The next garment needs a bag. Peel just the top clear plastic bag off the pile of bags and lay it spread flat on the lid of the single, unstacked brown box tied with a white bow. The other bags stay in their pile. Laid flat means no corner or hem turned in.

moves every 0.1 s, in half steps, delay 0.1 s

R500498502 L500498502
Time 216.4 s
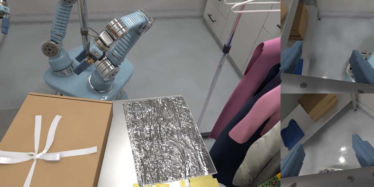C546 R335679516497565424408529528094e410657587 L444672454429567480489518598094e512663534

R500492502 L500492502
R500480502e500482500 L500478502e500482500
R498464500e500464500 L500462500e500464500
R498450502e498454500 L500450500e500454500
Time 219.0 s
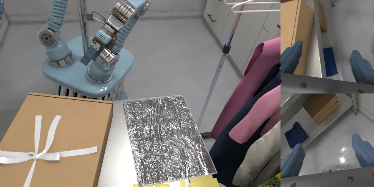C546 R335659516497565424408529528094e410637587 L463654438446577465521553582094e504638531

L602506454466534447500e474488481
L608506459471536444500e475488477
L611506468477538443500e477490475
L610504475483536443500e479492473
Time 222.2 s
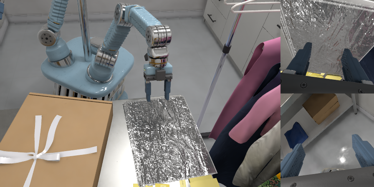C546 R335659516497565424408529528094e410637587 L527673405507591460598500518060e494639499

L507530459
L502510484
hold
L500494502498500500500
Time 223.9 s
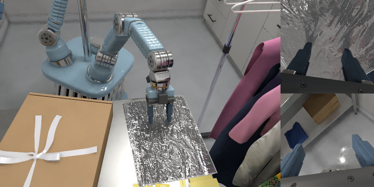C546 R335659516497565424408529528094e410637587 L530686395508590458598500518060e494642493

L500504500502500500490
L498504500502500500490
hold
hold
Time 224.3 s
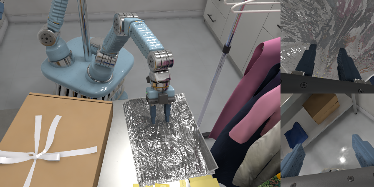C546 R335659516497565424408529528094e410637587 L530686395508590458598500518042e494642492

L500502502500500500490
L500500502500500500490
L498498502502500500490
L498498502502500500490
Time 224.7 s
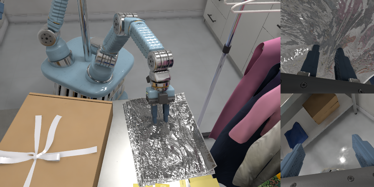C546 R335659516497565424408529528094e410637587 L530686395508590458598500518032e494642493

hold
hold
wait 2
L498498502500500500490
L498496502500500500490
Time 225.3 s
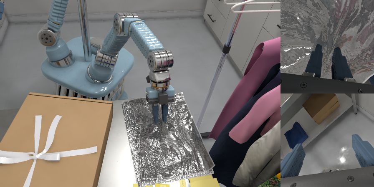C546 R335659515497565424408529528094e410637587 L530686395508591458598500518016e494642492

L498496502500500500493
L498494500500500500493
hold
L498496502
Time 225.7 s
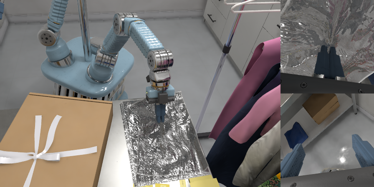C546 R335659515497565424408529528094e410637587 L530685395508591458598500518004e494642492

hold
L500492502
L500480502
L498462502498500500495
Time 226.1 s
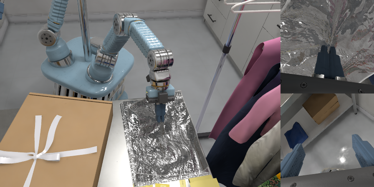C546 R335659515497565424408529528094e410637587 L530684395508591458598500518003e494643492

L498440500494500497500
L500418498489500495500
L500406498485500494500
L500400500485500492500
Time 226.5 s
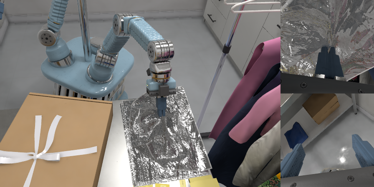C546 R335659515497565424408529528094e410637587 L530671395510588454598498518002e493642492

L502400500485500492500
L502406498485500492500
L500438498
L498474500
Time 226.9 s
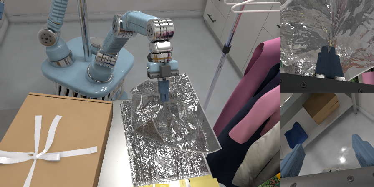C546 R335659515497565424408529528094e410637587 L530652394514582445598495518002e493644489

hold
hold
hold
L457488493498504500500
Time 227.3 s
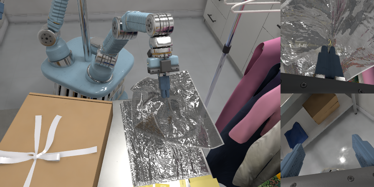C546 R335659515497565424408529528094e410637587 L530651394514582445598495518002e493644488

L413478483496506501500
L392472480494508501500
L392474480494508501500
L392476480496508503500
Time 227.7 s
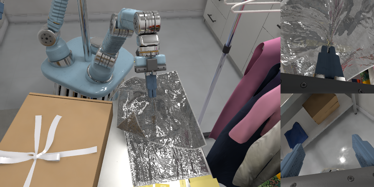C546 R335659515497565424408528528094e410637587 L513647390512580442599496514002e487641490

L394478479496508503500
L394480481496508501500
L396482481496508501500
L396492481498508504500
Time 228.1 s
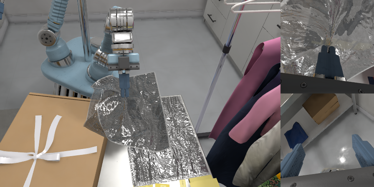C546 R335659515497565424408528528094e410637587 L491644386507579439600498509002e481641488

L400502481498508504500
L400508481498508502500
L401512484498508502500
L402514482498508504500
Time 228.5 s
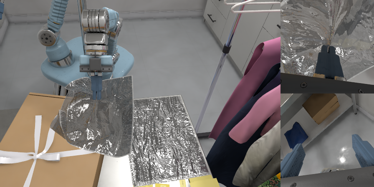C546 R335659516497565424408528528094e410637587 L470645381503578438600500504002e474642485

L404514482498508504500
L405518484500508502500
L415520485502508502500
L433524490504506502500
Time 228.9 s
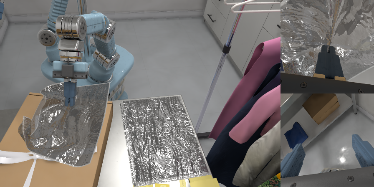C546 R335659515497565424408529528094e410637587 L450649377498578437600501498002e466644481

L450530494508504501500
L472534499510502499500
L488540502514502498500
L497542506516500498500
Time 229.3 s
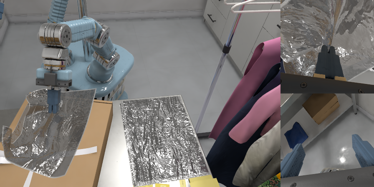C546 R335659515497565424408529528094e410637587 L441656376496582442600502496002e462647477

L499542506516500498500
L501526504
L500510502504500499500
L500500502
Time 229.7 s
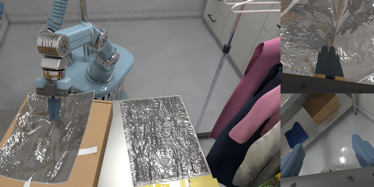C546 R335659516497565424408529528094e410637587 L441663376497586450600501496002e461649475

hold
R500496502
L500498502500500500540
L500498502500500500540
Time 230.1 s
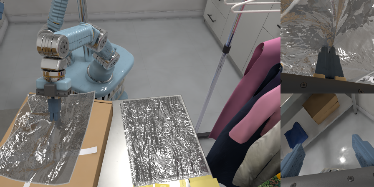C546 R335659516498565424408529528094e410637587 L441664377498587450600501496003e461649474

L500496500498500500540
L502494502498500500540
L500494502
L500492502
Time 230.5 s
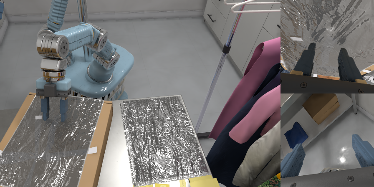C546 R335659516498565424408529528094e410637587 L441664376498587450600500496060e461649475

L500492502498500502500
L501482504496500501500
L501472508494500501500
L502458516492500501500
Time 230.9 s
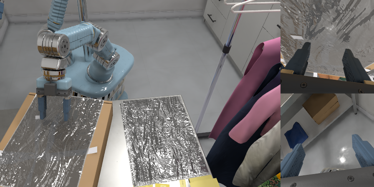C546 R335659516497565424408529528094e410637587 L441661377497586448600501496065e461648476

L503448527490500501500
L508448545
L512454566502500500500
L514458584508500499500
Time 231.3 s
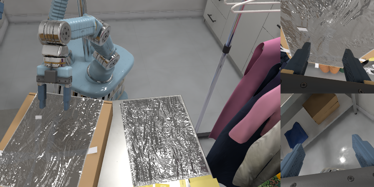C546 R335659516498565424408529528094e410637587 L442652383497583444600501496065e465642484

R500498502 L514462597512500498500
L516466601514500498500
L516468599516500498500
L511478570
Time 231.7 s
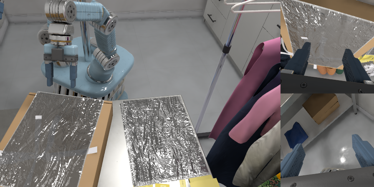C546 R335659516498565424408529528094e410637587 L445645403498587451600501496065e472636495

L504488533506500499500
hold
hold
hold
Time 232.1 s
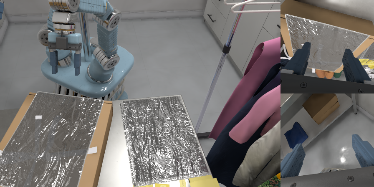C546 R335659515498565424408529528094e410637587 L446643409498589455600500496065e473636496

hold
hold
L502498502
hold
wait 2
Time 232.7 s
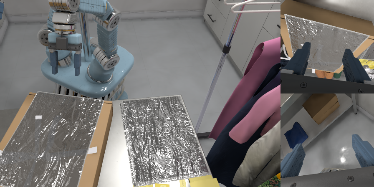C546 R335659516498565424408529528094e410637587 L447643409498589455600500496065e473636496

hold
hold
hold
hold
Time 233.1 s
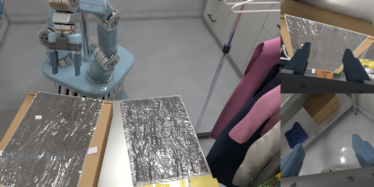C546 R335659516497565424408529528094e410637587 L447643409498589455600500496065e473636496

hold
hold
hold
hold
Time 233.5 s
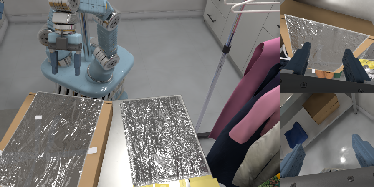C546 R335659516497565424408529528094e410637587 L447643409498589455600500496065e473636496

done
